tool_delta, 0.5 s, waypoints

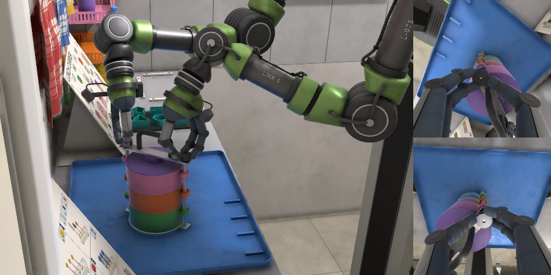R -175 560 1092, 0 100 0, -32 0 95, 13, tips 0 -15 144, 12 11 145, -12 19 146. L -41 559 1034, 0 100 0, -80 0 -61, 13, tips 0 16 143, 12 -19 146, -12 -10 144. Base. Camera 761, 1 45 89, 100 -2 0

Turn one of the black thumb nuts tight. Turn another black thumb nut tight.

R498502498500500500510t500494501i500506500m500506500 L501499499500500514510t500505501i500494500m500494500
